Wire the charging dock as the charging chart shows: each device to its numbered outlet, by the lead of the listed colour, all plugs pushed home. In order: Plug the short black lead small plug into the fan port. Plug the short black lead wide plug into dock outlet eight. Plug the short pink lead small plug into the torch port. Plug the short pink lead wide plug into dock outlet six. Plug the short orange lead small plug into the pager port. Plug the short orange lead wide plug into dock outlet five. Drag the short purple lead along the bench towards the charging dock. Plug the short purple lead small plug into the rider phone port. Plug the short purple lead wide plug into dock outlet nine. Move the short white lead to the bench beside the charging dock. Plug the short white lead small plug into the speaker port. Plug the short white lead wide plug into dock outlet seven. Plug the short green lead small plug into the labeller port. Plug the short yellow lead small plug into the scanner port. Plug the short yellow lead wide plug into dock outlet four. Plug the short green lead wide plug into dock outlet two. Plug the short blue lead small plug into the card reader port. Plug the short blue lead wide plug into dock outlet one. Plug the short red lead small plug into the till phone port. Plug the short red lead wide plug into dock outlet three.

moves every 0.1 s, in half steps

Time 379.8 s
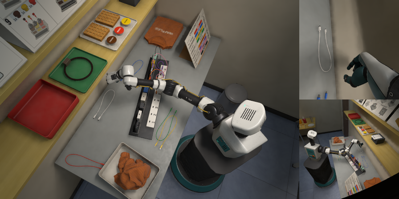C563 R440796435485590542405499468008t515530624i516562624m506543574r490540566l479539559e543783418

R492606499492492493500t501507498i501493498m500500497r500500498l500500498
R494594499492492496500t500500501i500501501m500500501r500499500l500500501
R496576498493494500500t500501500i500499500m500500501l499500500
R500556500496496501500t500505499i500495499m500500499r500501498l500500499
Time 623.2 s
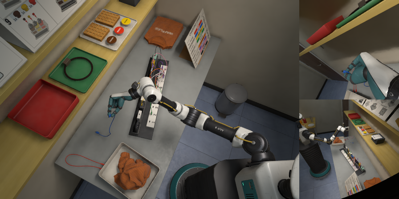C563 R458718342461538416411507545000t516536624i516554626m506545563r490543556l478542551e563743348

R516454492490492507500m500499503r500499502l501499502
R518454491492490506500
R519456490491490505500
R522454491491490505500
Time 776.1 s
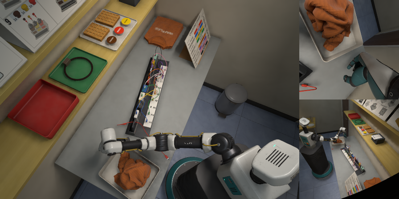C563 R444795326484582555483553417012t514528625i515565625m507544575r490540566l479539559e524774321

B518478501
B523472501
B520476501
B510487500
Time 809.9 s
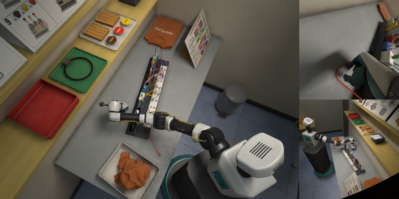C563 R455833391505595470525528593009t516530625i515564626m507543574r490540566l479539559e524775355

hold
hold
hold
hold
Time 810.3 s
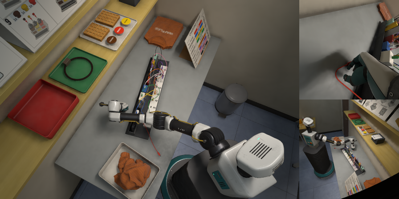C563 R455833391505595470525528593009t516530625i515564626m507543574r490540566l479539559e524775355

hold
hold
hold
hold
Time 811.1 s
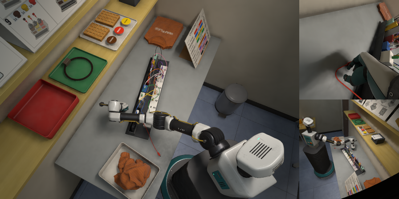C563 R455833391505595470525528593009t516530625i515564626m507543574r490540566l479539559e524775355

hold
hold
hold
hold
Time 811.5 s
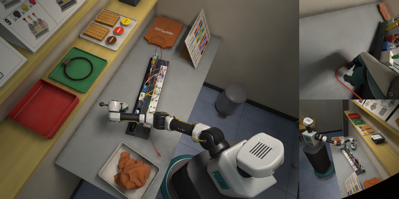C563 R455833391505595470525528593009t516530625i515564626m507543574r490540566l479539559e524775355

hold
hold
hold
hold
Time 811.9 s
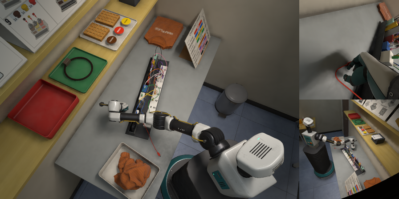C563 R455833391505595470525528593009t516530625i515564626m507543574r490540566l479539559e524775355

hold
hold
hold
hold
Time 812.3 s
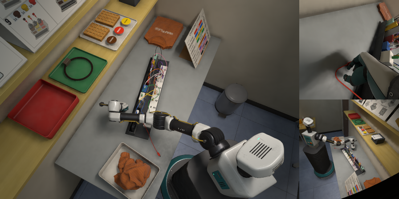C563 R455833391505595470525528593009t516530625i515564626m507543574r490540566l479539559e524775355

hold
hold
hold
hold
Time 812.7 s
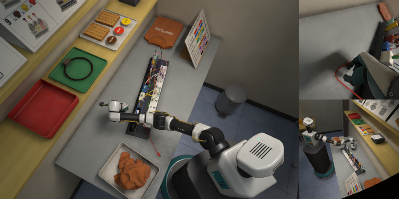C563 R455833391505595470525528593009t516530625i515564626m507543574r490540566l479539559e524775355

hold
hold
hold
hold
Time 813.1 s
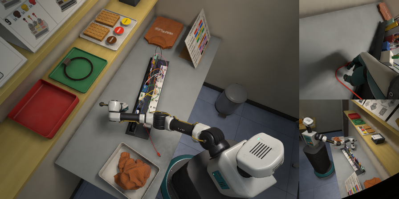C563 R455833391505595470525528593009t516530625i515564626m507543574r490540566l479539559e524775355

hold
hold
hold
hold
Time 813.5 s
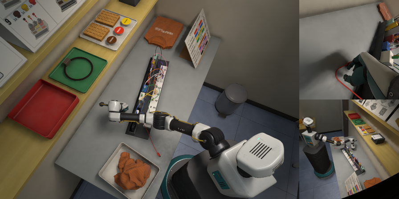C563 R455833391505595470525528593009t516530625i515564626m507543574r490540566l479539559e524775355

hold
hold
hold
hold
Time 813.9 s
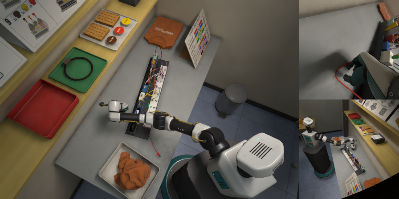C563 R455833391505595470525528593009t516530625i515564626m507543574r490540566l479539559e524775355

hold
hold
hold
hold
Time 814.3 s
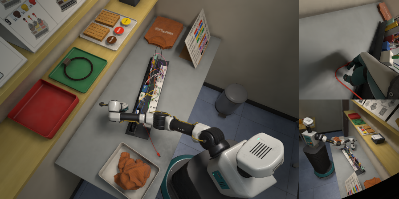C563 R455833391505595470525528593009t516530625i515564626m507543574r490540566l479539559e524775355

hold
hold
hold
hold
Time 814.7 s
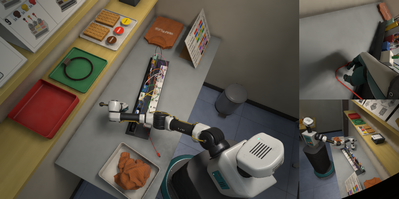C563 R455833391505595470525528593009t516530625i515564626m507543574r490540566l479539559e524775355

hold
hold
hold
hold
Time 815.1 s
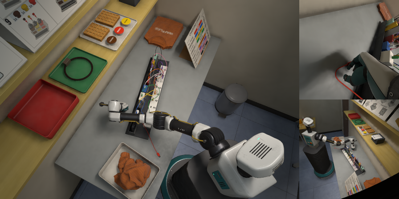C563 R455833391505595470525528593009t516530625i515564626m507543574r490540566l479539559e524775355

hold
hold
hold
hold
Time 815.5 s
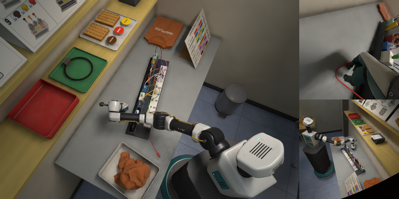C563 R455833391505595470525528593009t516530625i515564626m507543574r490540566l479539559e524775355

hold
hold
hold
hold
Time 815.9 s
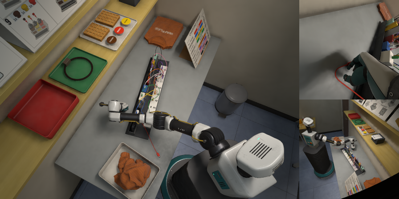C563 R455833391505595470525528593009t516530625i515564626m507543574r490540566l479539559e524775355

hold
hold
hold
hold
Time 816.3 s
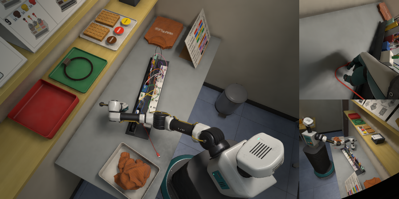C563 R455833391505595470525528593009t516530625i515564626m507543574r490540566l479539559e524775355

hold
hold
hold
hold
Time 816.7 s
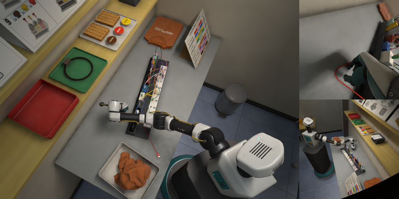C563 R455833391505595470525528593009t516530625i515564626m507543574r490540566l479539559e524775355

hold
hold
hold
hold
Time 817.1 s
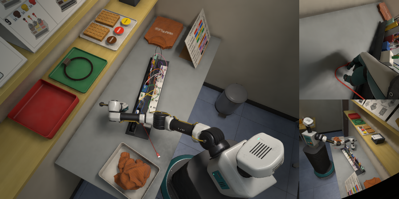C563 R455833391505595470525528593009t516530625i515564626m507543574r490540566l479539559e524775355

hold
hold
hold
R499494502505502507500
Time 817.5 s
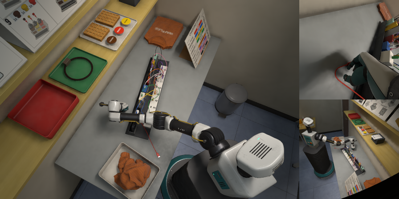C563 R455833391505595470525528593009t516530625i515564626m507543574r490540566l479539559e524775355

R494494508510504510500
R490494510511506512500
R487496510510506513500
R485496506508504512500
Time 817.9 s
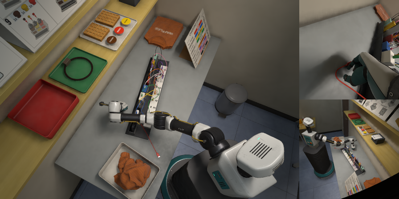C563 R452833393497597477526523594009t516530625i515564626m507543574r490540566l479539559e526776355

R485496503508502512500
R483496499510502510500
R483496499510502510500
R483496499508502509500
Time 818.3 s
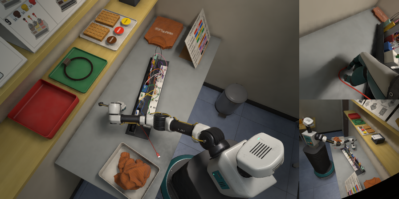C563 R448833394490598483526520594009t516530625i515564626m507543574r490540566l479539559e525777353

R484496498508502509500
R490496497505502507500
hold
hold
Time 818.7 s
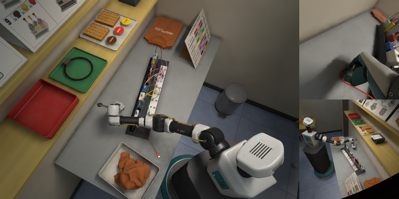C563 R445833394485598486527517595009t516530625i515564626m507543574r490540566l479539559e523777351

hold
hold
R506490499
R504476498e497478498
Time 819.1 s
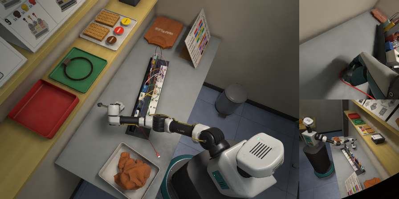C563 R445832394485598486527517595009t516530625i515564626m507543574r490540566l479539559e524777351

R503458500e497460495
R503446500e495446493
R507452498e496450492
R505466497e494452488
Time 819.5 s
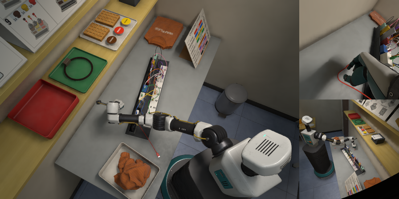C563 R445823394485598486527517595009t516530625i515564626m507543574r490540566l479539559e524769351

Re493468489
hold
hold
hold
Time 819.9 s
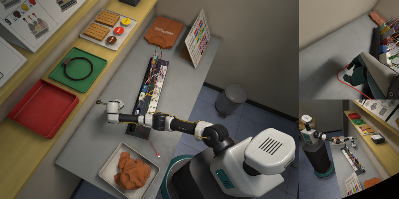C563 R445823394485598486527518595009t516530625i515564626m507543574r490540566l479539559e523766350

hold
R506494499503496500500
R506496505504478495500t500497500i500503500
R505500509507458491500
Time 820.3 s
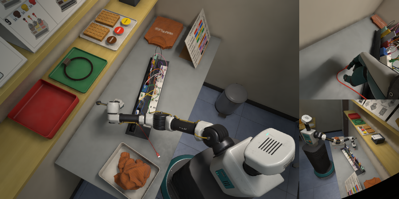C563 R445823395489598487518515597011t515529625i515565626m507543574r490540566l479539559e524767351

R506502512510444487500
R506504512513442487500
R506502512513442487500
R506502512511442486500
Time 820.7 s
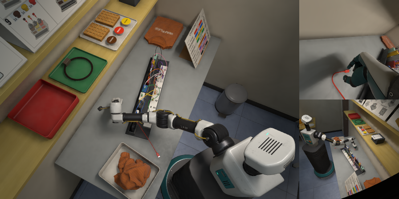C563 R446825398502600493480507598013t515527625i515566626m507543574r490540566l479539559e529769355

R507504511511440486500
R507506511511442486500
R505504509510442487500
R505504509510444487500
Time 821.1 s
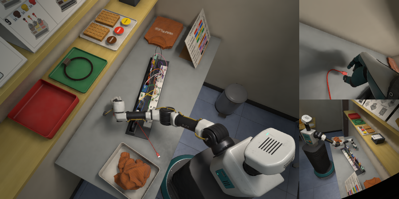C563 R447826401513599503443505582013t515527625i515566626m507543574r490540566l479539559e534770360

R505504509510448490500
R507502508510454490500
R505500504505472494500
hold
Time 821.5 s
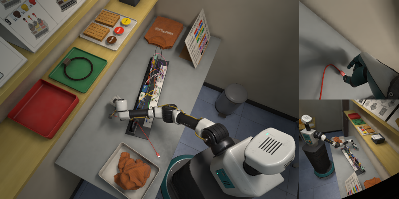C563 R448828403517598512424505565013t515527625i515566626m507543574r490540566l479539559e538770364

hold
hold
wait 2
R506510499500504503500
R507524498500508503500
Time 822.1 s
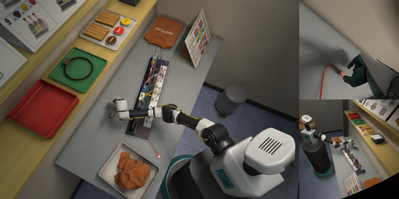C563 R448828403516598512425504566013t515527625i515566626m507543574r490540566l479539559e538770364

R508532496500508503500
R504526495500506503500
R504514498
hold
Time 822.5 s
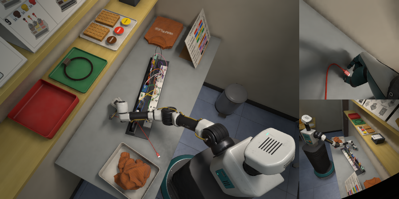C563 R448834403516598512428503569013t515527625i515566626m507543574r490540566l479539559e537772361

hold
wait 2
R502498497t499507500i500494500
R502498494
Rt500507500i501494500
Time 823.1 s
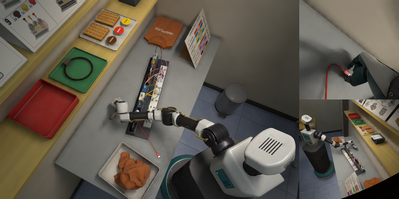C563 R448834402515598512427503569007t515531625i515563626m507543574r490540566l479539559e537772361

R504500495t500506500i501493500
Rt500506500i501493500
Rt500506499i501492499
Rt501504499i501494498
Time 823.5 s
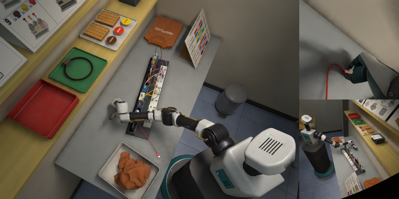C563 R448834402515598512427503569000t515536625i515560627m507543574r490540566l479539559e537773361

Rt501507497i501490496m500500498r500500498l500500498
Rt501507497m500500497r500500497
Rt501509497i502490497m500500497l501500497
Rm500500497r500500497
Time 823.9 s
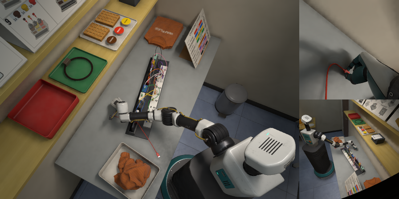C563 R448834402515598512427503569000t515537624i516558626m507543572r490540564l479539557e537773361

Rm500500497r500500497l501501498
hold
Ri501490497m500500497r500500497l500500498
hold
Rm500500497r500501498l500501498
hold
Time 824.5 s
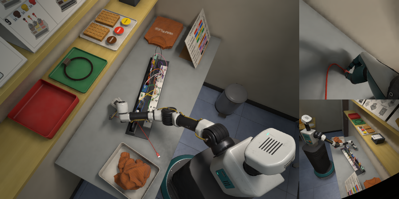C563 R448834402515598512427503569000t514538624i516558626m507544567r490540559l479540553e537773361

Rm500501499r500502499l500501500
Rm500500501r500501500
Rr500500501l500499501
hold
Rm500500501
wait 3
R502496497
hold
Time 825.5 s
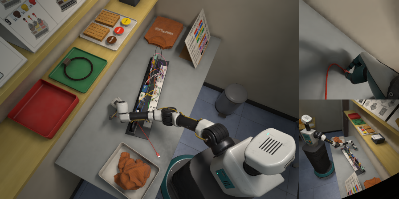C563 R448834402515598512427503569000t514539624i516557626m507544568r490541560l478540554e537772361

hold
hold
Ri501495498l500500501
Rt500502499i500498499
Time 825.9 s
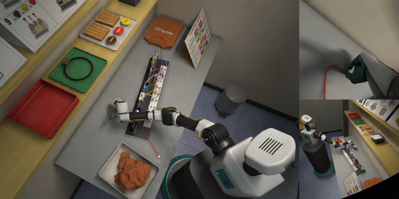C563 R448833402515598512427503569000t514540623i516554625m507544568r490541560l478540554e537772361

Rt500499500i500501500l500500499
Rt500497500i500502500l500500499
Rt500495500i499504500
Rt501488501i499510500m500500502r500500502l500500502
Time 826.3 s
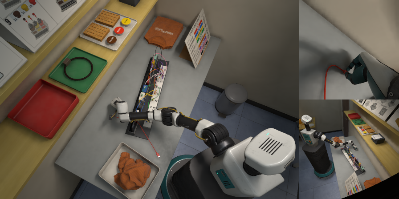C563 R448834402515598512427503569000t514538623i516557625m507544568r490541560l478540554e537772361

Rt501486501i499511500l501499504
R503496500t501487501i499507500m500500502
Rt501496500m500500502r500500502
Rt500501500m499500502r500500502l500500502
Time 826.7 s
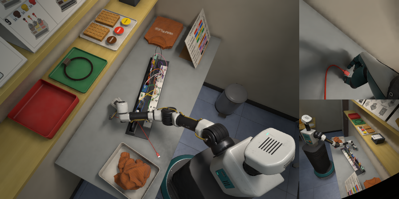C563 R448834402516598511428504569016t515524624i515566625m507544570r490541562l479539557e537772361

Rm499500502
Rm500500502r500500502
R502496497m500500502l500500501
Rm500500502r500500502
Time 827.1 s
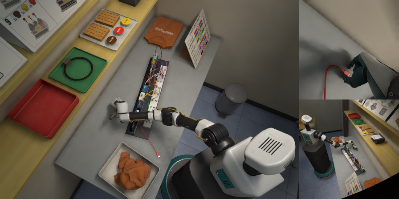C563 R448834402516598512427503569014t515527624i515567625m506543573r490541565l478539559e537772361

Rr500499501
Rm500500501
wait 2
R500484497
R494474495500500503500
R485476493499502507500
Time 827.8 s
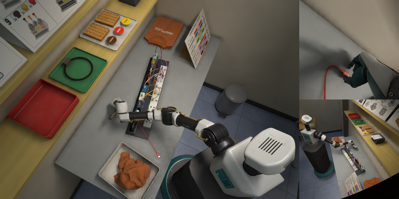C563 R447832402515598512427503569013t515527624i515567625m506543574r490540566l478539560e537772361

R478488493498502509500
R472496490498504509500
R469496491500504510500
R472496490500504510500
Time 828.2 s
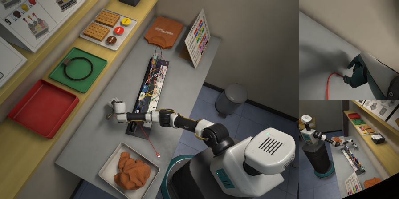C563 R441831401509599510429499570013t515527624i515567625m506543574r490540566l478539560e533772357

R476496491500502510500
R487494494
hold
hold
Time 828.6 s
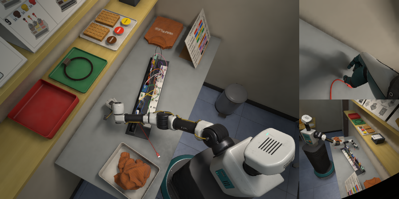C563 R437831400505599510430497571013t515527624i515567625m506543574r490540566l478539560e529771353

hold
R504496498
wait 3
R509500495
R514506488
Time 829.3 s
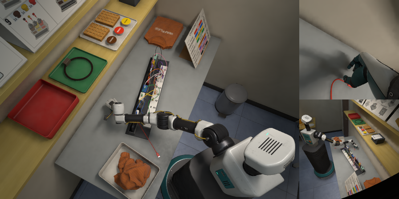C563 R438832399505599510430497571013t515527624i515567625m506543574r490540566l478539560e530771354

R513508490
R507504495
R504502498
R504502498
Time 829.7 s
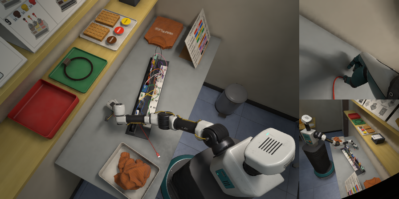C563 R439833398505599510430496571013t515527624i515567625m506543574r490540566l478539560e531772354

hold
hold
hold
hold
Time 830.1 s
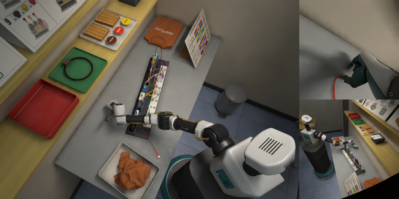C563 R439834398505599510430497571013t515527624i515567625m506543574r490540566l478539560e531773354

hold
hold
Rt500500501
hold
